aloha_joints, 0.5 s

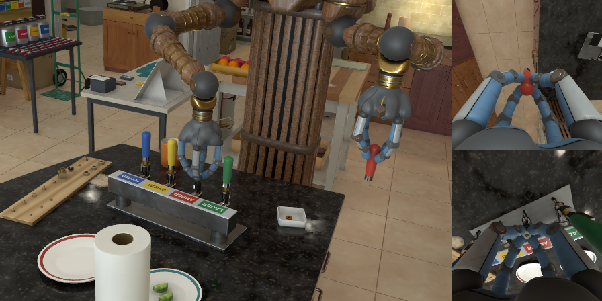R joints 11 90 -103 67 -85 78 -141, 795 28 162, 0 -1 -100, 96 28 0, 14, tips 0 -17 178, 17 -1 178, 0 17 178, -17 -1 178. L joints 53 92 -77 65 86 -102 150, 795 528 360, 0 0 -100, 74 -67 0, 23, tips 0 22 178, 21 1 179, 0 -20 178, -21 0 179. Torso joints 481. Base. Camera 2074 653 860, -85 -36 -40, -42 90 8
[0.919, 1.599, -1.338, 1.141, 1.496, -1.787, 2.617, 0.12, 0.000, 0.022, 0.178, 0.021, 0.001, 0.179, 0.000, -0.020, 0.178, -0.021, 0.000, 0.179, 0.188, 1.574, -1.796, 1.173, -1.483, 1.366, -2.452, 0.07, 0.000, -0.017, 0.178, 0.017, -0.001, 0.178, 0.000, 0.017, 0.178, -0.017, -0.001, 0.178, 0.481, 0.000, 0.000, 0.000]

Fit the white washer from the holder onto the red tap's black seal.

[0.919, 1.599, -1.338, 1.140, 1.496, -1.787, 2.617, 0.04, -0.001, 0.013, 0.173, 0.012, 0.000, 0.175, 0.000, -0.006, 0.170, -0.012, 0.000, 0.174, 0.186, 1.567, -1.800, 1.167, -1.487, 1.360, -2.455, 0.00, 0.000, -0.009, 0.174, 0.004, -0.001, 0.171, 0.000, 0.004, 0.171, -0.003, -0.001, 0.170, 0.481, 0.000, 0.000, 0.000]
